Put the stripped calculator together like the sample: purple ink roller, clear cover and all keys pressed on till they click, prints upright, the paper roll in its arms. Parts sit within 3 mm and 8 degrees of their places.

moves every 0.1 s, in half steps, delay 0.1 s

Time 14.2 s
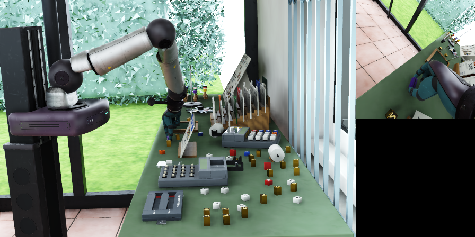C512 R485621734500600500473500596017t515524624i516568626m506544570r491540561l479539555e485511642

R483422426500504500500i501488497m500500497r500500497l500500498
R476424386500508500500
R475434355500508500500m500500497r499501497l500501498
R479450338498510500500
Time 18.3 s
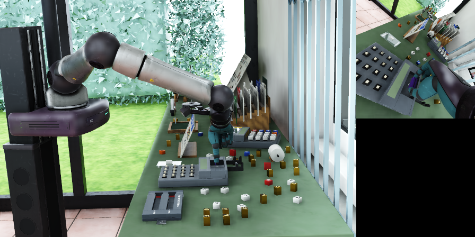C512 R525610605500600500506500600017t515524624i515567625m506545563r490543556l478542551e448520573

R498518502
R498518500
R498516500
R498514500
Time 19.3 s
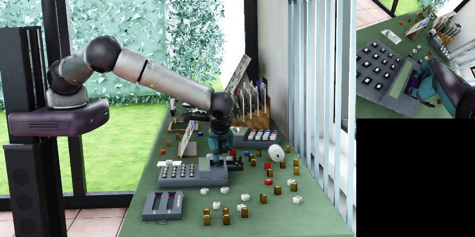C512 R525614605500600500506500600018t515523624i515568626m506545563r490543556l478542551e449522573

R498498500t500505499i500496499
Rt500499500i500501500
R500498500t500497500i500503500
R500496500t500495500i500505500
R500490500t500495500i500506500m500499505r500498504l501498503
R500480500t500498500i500504500m500499506l500499503
R498470500m500500506r500498507l501498505
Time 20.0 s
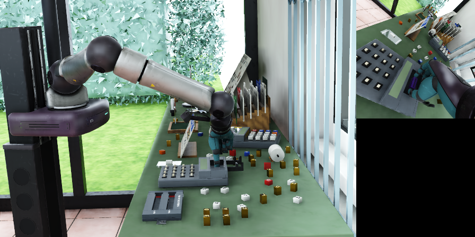C512 R525614605500600500506500600025t515519624i515573626m506545564r490543557l478542552e449522573

R498474500m500500506r500500504l500499503
Rt500501500m500500505r500500504
Rm500499504r500500502l500500502
Rr500500502
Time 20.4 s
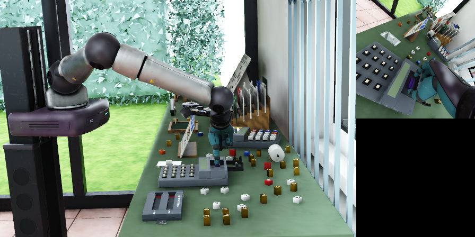C512 R525610605500600500506500600025t515519624i515575626m506544572r490541563l478540556e448520573

Rr500500502
Rl500500502
Rt500506500i500494500r500499501l501499502
Rt500504499i500495499
Rt502517496i502483496m500500498r500500498l501500499
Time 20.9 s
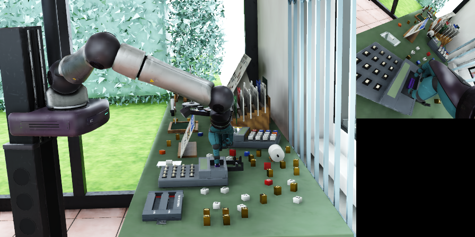C512 R525610605500600500506500600021t515522624i515572626m506543574r490540566l479539559e448520573

Rt500504500i500495500m500500501r499500500l500501500
Rr500500501l500501500
Rt499497502i499502502r500500501l500500501
Rt499502501i499499501
Rt501515496i502485495m500500498r500500499l500500499
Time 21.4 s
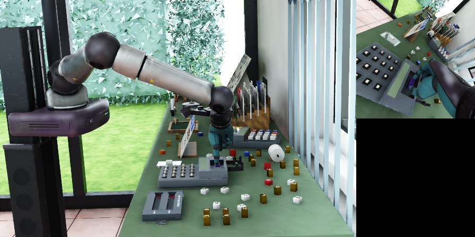C512 R525610605500600500506500600011t515528624i515565626m507543575r490540566l479539560e448520573

Rt500502500i500497500m500501500r499500500l500499500
R498500502i500502500r500500501
Rm500500501r500500501l500500501
R498502502
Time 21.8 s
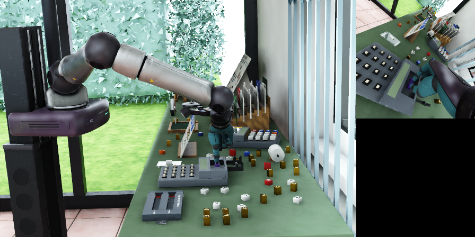C512 R525610605500600500506500600006t515532624i516561625m507544574r490540566l478539560e448520573

hold
hold
R500502500
R500504500
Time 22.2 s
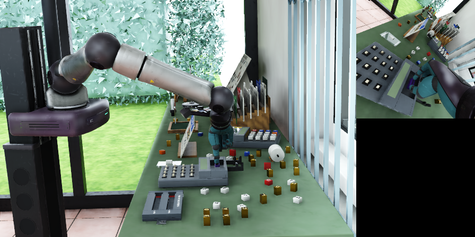C512 R525610605500600500506500600008t515530624i516563625m507544575r490540567l478539560e448520573

R498506500
R498512502
R498518502
R498524502
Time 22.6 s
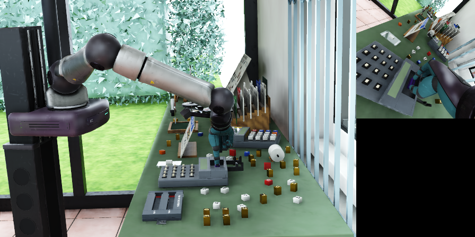C512 R525611605500600500506500600008t515530624i516563625m507544575r490540567l478539560e448521573

R498530500i499501501
hold
Rt500507499i500497500m500500499r500500499l501500499
R498528498t501515496i501490497m500500497r500500497l501500497
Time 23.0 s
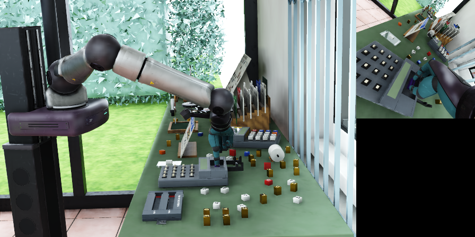C512 R525612606500600500506500600008t515529624i515562625m507543574r490540566l478539560e449521573

Rt502520494i503485495
Rt502518494i502487495m500500497r500500497l501500497
Rt502517495i502488496m500500497r500500497l501500497
R498526498t501516495l500500498
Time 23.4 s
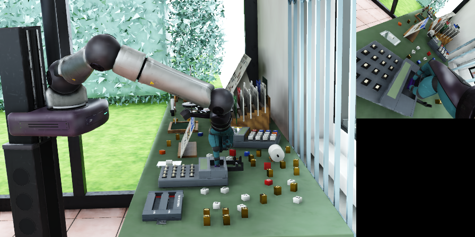C512 R525612606500600500506500600008t515530624i516562625m507544571r490540563l479539557e449521573

R498512498t501511497i501492498m500500499r500500499l501500500
R498498498t500502499i500500499m499500502r500500502l500500502
R498486498t500496500i499505501l500499503
R496474502t500495500i499506501m500500502r500500502l500500502
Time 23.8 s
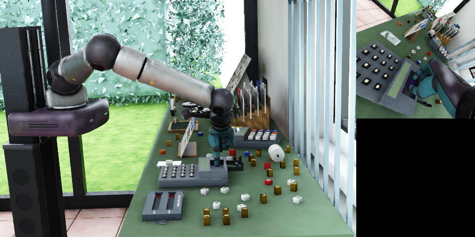C512 R525612605500600500506500600008t515530624i516564624m506544571r490540563l479539557e449521573

R484458516t500494501i499506501m500500502r500500502l500500502
R465450535500502498500i500503500m500500502r500500502
R437460565t500499500i500501500m500500502
R410476592500504500500i500499500l500500501e444442493
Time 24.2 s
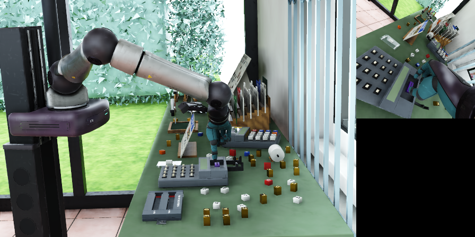C512 R521605609500600500506500600017t515525624i515569625m506544573r490540565l479539559e445515573

R390496614
R382508624500504500500
R379518628502504500500
R381524626502504500500
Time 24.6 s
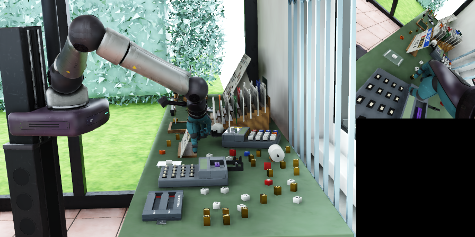C512 R505606627500600499508501600016t515525624i515568625m506544574r490540566l479539560e437506573

R388532616502504500500
R402538600500504500500
R429540573
R455538545
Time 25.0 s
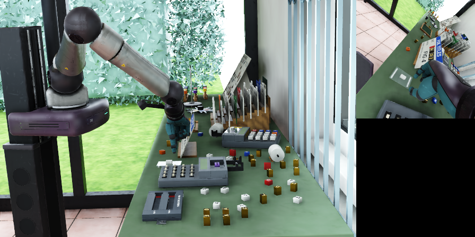C512 R489611643500600500511500599016t515525624i515568625m506544574r490540566l479539560e437502575

R478528522
hold
hold
hold
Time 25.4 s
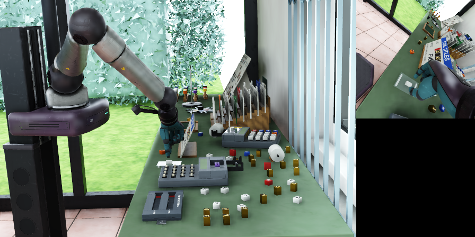C512 R486615646500600500511500599016t515525624i515568625m506544574r490540566l479539560e438503575

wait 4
R498500500
hold
hold
R498512500
R496522498
R496532498
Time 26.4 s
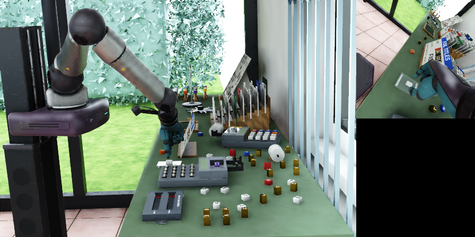C512 R486616646500600500511500599016t515525624i515568625m506544574r490540566l479539560e439504575

R496532498
R498530500
R498524500
R498516502
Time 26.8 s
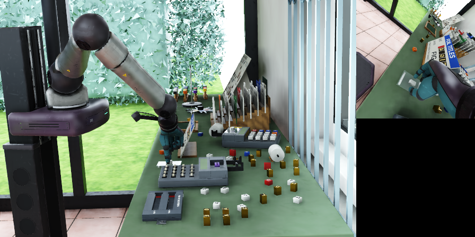C512 R486620646500600500511500599016t515525624i515568625m506544574r490540566l479539560e441507574

hold
R498504500500500500500
R498504500i500501500
hold
Rt500501500i500499500
Rt501509498i501491498m500500499r500501499l500500499
R498500500t501516496i502484496m500500497r500500497l501500497
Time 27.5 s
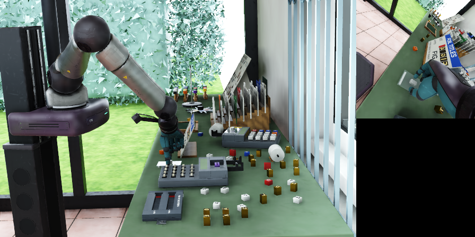C512 R486621646500600500511500599015t515525624i515568625m506544574r490540566l479539560e441509574

R498498500
Rm500500497r500500497l501501497
Rt501506499i501495499m500500497r500500497l501501497
Rm500500497r500500497
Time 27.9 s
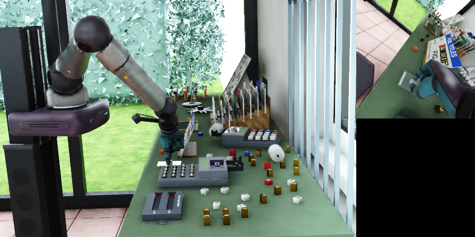C512 R486622646500600500511500599001t516535622i516558623m507544571r490540563l479539557e441508574

Rm500500497r500500497l500500498
Rt500506499i500494499m500500497r500500497l500500498
Ri500493498m500500497l500500498
Rm500500497r500501498l500501498
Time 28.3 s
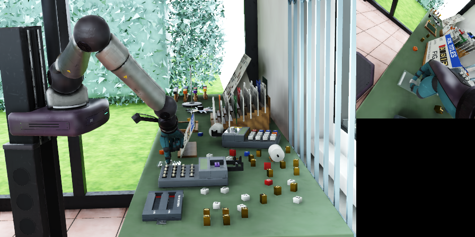C512 R486621646500600500511500599001t516535623i516558624m507544567r491540559l479540553e441508574

Rt501508498i501492498m500500497
Rm500501498
Rr499501499l500501499
R498496500m500501499
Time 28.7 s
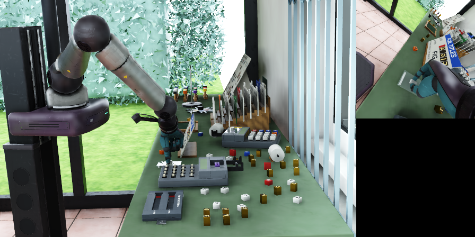C512 R486621646500600500511500599001t515535623i516558624m507544563r491541557l479541552e441508574

R500484498500502500500t501509498i502492497r499501499
R504466494500508500500
R520444478500526500500
R539430459500546500500i501491497r500502499
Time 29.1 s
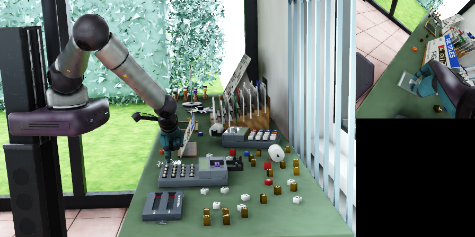C512 R486620645500600500512500599001t515535624i517558624m507545563r490542556l478542551e440507574

R557430439500564500500
R565436429500574500500
R572446423500580500500
R574454421500582498500
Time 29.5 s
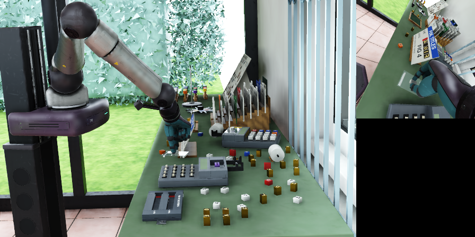C512 R494609638500600500539500592001t515535624i516558625m507545563r490543555l478542551e432498575

R574458421500582498500
R572462421500582498500
R572466421500582500500
R574468421500584500500
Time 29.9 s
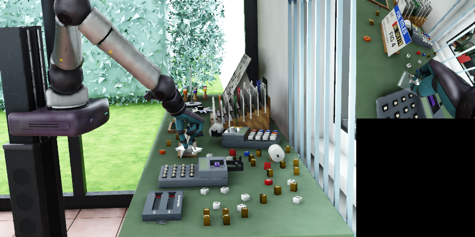C512 R506602624500600500578500563001t515535624i516558625m507545563r490543555l478542551e429487583

R574474421498584500500
R572480423498582498500
R567496429498576498500
R559510437498568498500
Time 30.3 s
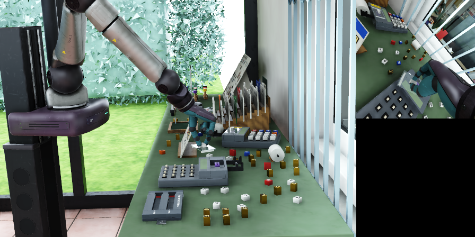C512 R518599612499600501597501523001t515535624i516558625m507545563r490543555l478542551e437479595

R543524453498550498500
R527530471498530500500
R510524486498514500500
hold
